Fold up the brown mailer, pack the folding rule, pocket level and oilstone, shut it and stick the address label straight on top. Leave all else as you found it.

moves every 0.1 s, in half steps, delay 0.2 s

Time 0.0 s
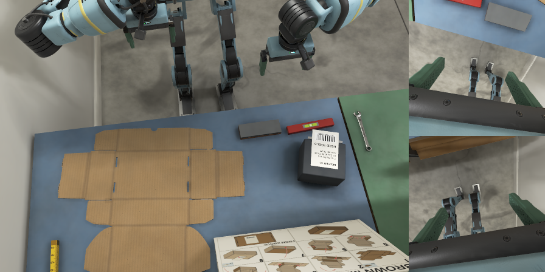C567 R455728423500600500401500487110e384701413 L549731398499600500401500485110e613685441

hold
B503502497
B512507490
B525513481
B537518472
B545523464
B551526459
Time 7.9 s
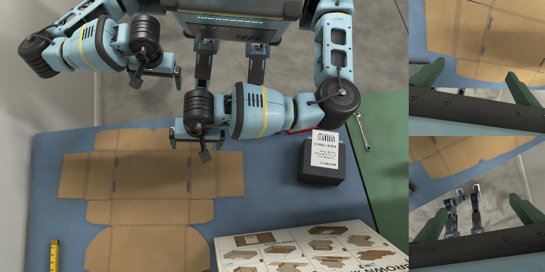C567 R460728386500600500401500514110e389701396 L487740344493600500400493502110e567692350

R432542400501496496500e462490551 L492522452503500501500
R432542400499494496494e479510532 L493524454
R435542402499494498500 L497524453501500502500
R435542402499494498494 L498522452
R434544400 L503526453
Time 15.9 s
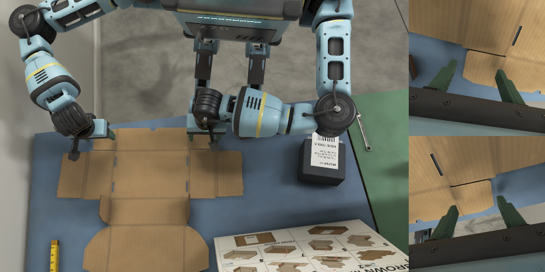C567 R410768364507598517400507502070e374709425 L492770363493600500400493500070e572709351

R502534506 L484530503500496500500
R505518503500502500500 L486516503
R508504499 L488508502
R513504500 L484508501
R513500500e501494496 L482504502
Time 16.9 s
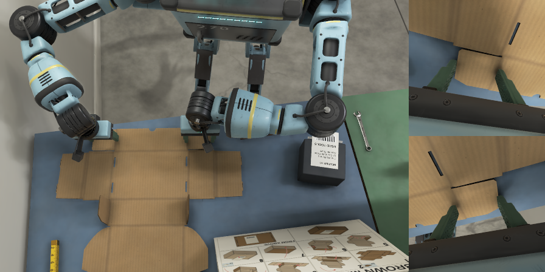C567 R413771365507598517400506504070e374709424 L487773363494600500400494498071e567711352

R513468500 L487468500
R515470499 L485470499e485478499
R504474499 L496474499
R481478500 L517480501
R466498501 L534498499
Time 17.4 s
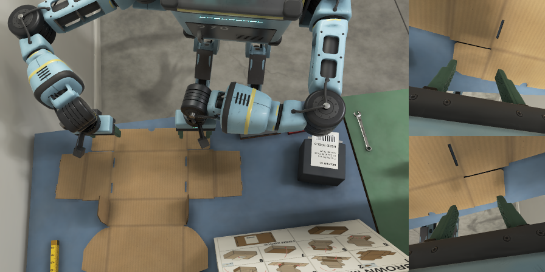C567 R416763365508598517400507504070e374707423 L484765363493600500400493498070e565706352

R465526501 L538524500
R473546501 L528546501
R492552501 L508554499
R511540501499500498500 L489540499501500502500
R525514500500502494500 L475514500499500504500
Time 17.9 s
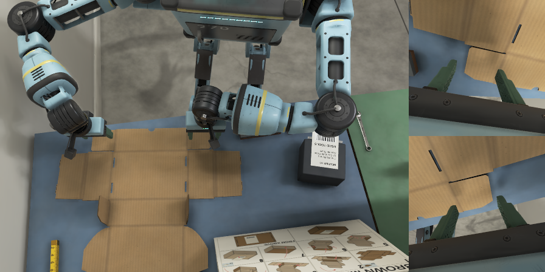C567 R409768365508598517400507504070e373707426 L491769363493600500400493498070e572708351

R531486498501502489495 L468486500499500509495
R529462499499502485500 L470462500499500515500e499484496
R534448499499504484494e496484501 L466448499500500519494e503480495
R544448500499504479500e497484499 L456448500499500522500e497486499
R552458499500504477490 L448458501500500523490
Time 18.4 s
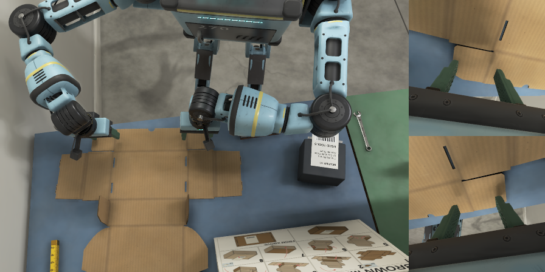C567 R416766365517597516401516506061e374709425 L484767363484599500401484498060e570710352

R552476497500504477500 L447474499500500523500
R550492498499504477495 L451492500500500523495
R548506498499504477500 L451506500500502523500
R544520500499504479495 L456520500501502521495
R538530500501502483500 L462530500501500516500
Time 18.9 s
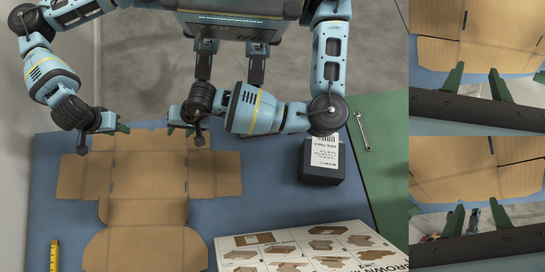C567 R429758365537592515407536509045e374708425 L471760363463593499407463498045e568710352

R527534499500502487500 L472534499501500515500
R519532500499502490500 L481532500499500511500e502522506
R511522501499502492500 L491522499498498507500
L496508499499500504500
hold
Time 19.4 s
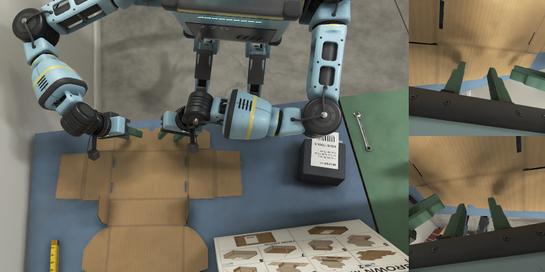C567 R437766364550586513413548511040e375712425 L463768363451587499413451498040e566719354

R500500500
hold
R493492498493500504500 L507490502501500496500
R482476496483498512500 L522472501500500487500
R473462494479498520500 L530458500500500481500
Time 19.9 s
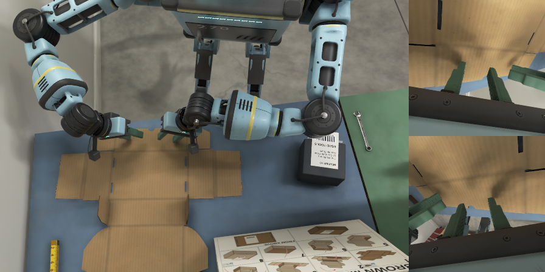C567 R438767364551585513414549511040e375713425 L462768363450587499413450499040e567719354

R467456496483498525500 L528458501499500479500
R467456490487498525496 L525464500499500477497
R468458481494500525500 L523468500497498478500
R469464466498500526497e509486463 L524472502495498480500
R473476446501498523500e518490441 L523478505492498482500
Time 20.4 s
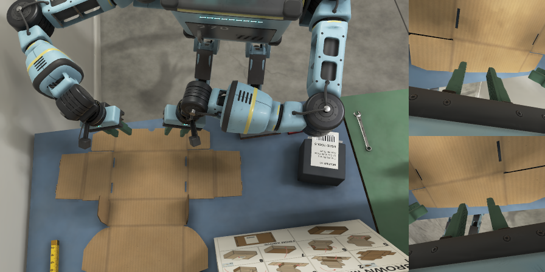C567 R430756362532595500405532503036e373707429 L470758363467594499406467499037e565710352

R479488425505498520500 L519484506488498483496
R480498405505500515500 L517488507483498482500e477462501
R481504394506500513496 L518494509482498483500
R482508390506500511500 L517498511478498484500
R484508391504500511500 L517504513474496486495
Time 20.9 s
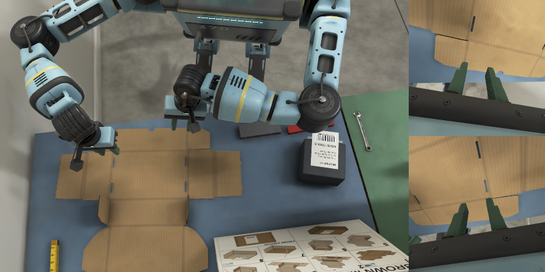C567 R424751346515599502401515503033e379706412 L475753364482598489402482499033e560700352

R486510397504500511500 L515504512475496487500
R487508405503498509497 L513504513477498489500
R488506422503498509500 L511504509480498492500
R490506438501500508500 L509504508485498492500
R491506442500500506500 L508502510487498492500
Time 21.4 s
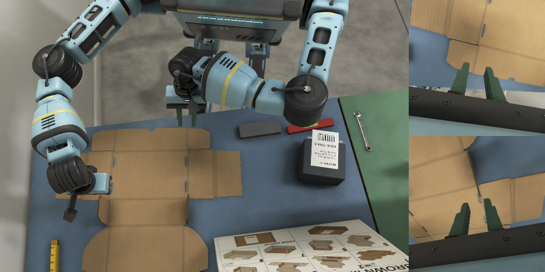C567 R419753318506600508400506503026e398705388 L479754368495594467400495499028e552694354

R491506450499500504500 L506500506487500494497
R497504472499500504500 L503502503493500498497
R499502492 L501500502497500499497
L501500502500500500500
L500500500
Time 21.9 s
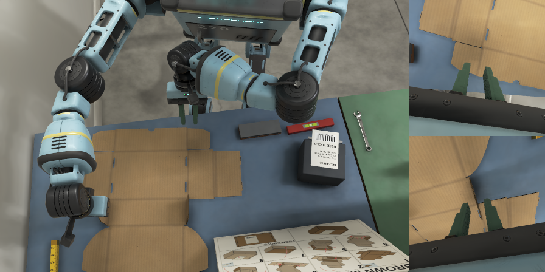C567 R417754304500600510400500503026e416702376 L481754369500590456400500498025e547692355

hold
hold
hold
R512494517497498499489 L499502498504500501509
R523486537496498499500e437504538 L501502496509500501500
R524482547494498500500e434502541 L500502494511500501500
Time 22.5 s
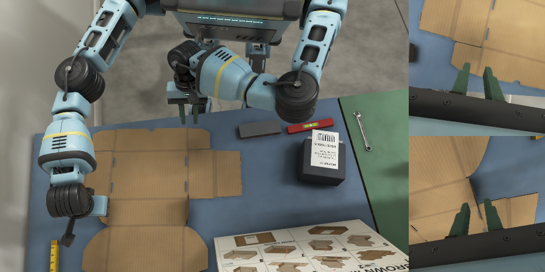C567 R417754304500600509400500503026e416702376 L481754370500590456400500498025e547693355

R527482550494498500495e442500541 L500502494513500502508
R527486567496498499500 L501504491516502503500
R525488587497498499497 L503504490518502502507
R520494601 L501504489520502502500
R516500609499500498495 L501504489520500504508e525508494
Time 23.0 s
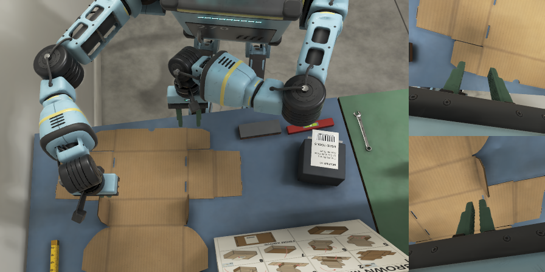C567 R424750317499600504400499501010e399703387 L481755368499594466400498499042e552695354

R512508610 L502504489520500504500
R511516608502500499500 L502504487520502504508
R508534599e459506565 L502508489520502504500
R504548587 L505508490518502502505
R503562564 L509516490515500501500
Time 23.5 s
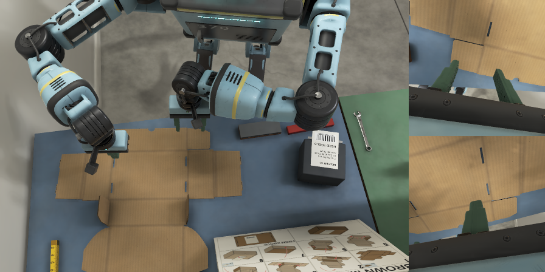C567 R428751346500600502400500500000e383706406 L482756365496599485400495499065e559698352

R501568540 L512522492511500502500
R501568521 L517532494509500501500
R500560506 L522538497506500500500
R500546500 L525544500
R502534499 L525548500
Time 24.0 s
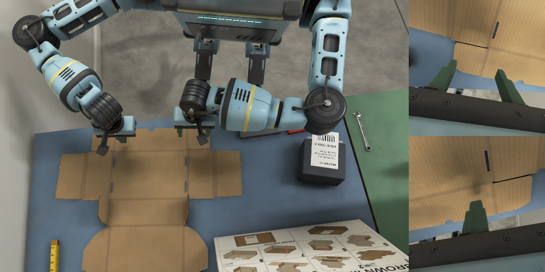C567 R429767361500600503400500501000e378710416 L484761362493600499400493499070e565704351

R502518499 L517532501
hold
hold
hold
L499500498
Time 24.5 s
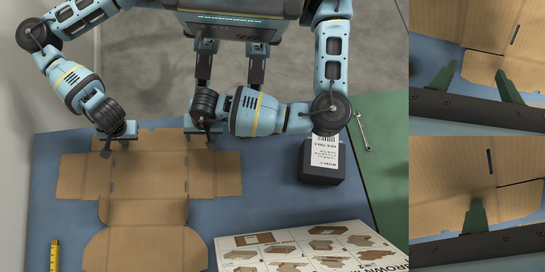C567 R429773361499600502400499501000e378713417 L490770363493600500400493499070e570709351

hold
L499500496
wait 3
L496520499e498504501
L492536503501498502500e492512503
L491526503
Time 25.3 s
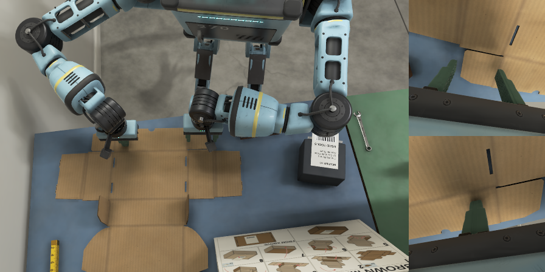C567 R429773361499600503400499501000e378713417 L489770362493600500400493499070e570709351

L491510499500498500500
L487510500
L483508499
L483502499
L485494499
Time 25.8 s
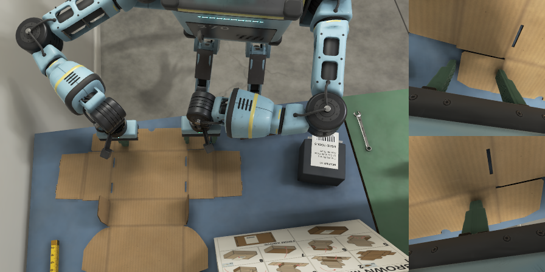C567 R429773361499600502400499501000e378713417 L488774363495600499400495498072e567710352

L491482499
L489474499
L485470499
L480468498
L476468498
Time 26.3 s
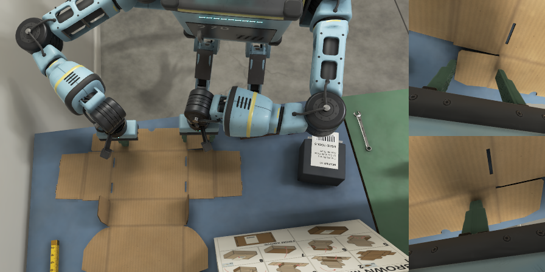C567 R429773361499600503400499501000e378713417 L487771363495600500400495498072e566709352

L476472498
L496476499
L518486498
L534512499
L534536499
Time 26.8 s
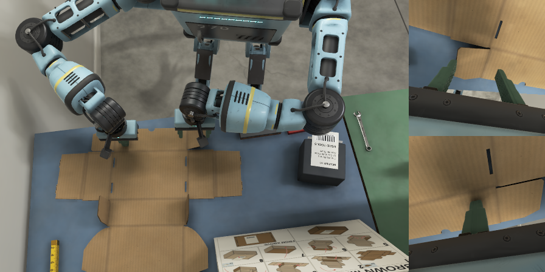C567 R429773361499600502400499501000e378713417 L485763363494600500400494498070e564705351

L518550498e520522502
L499550498e501520504
L482528496501500504500
L470502498501500508495
L468474498500500513500
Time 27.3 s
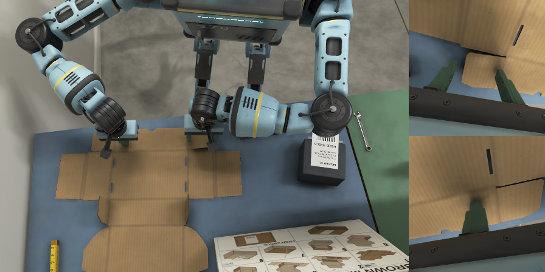C567 R429773361499600502400499501000e378713417 L489773363493600500400493498070e570710351

L466454499499500517492
L451446498500500523500
L440454497500500525488
L438470498498500526500e488500502
L446484497498500524494e492506503
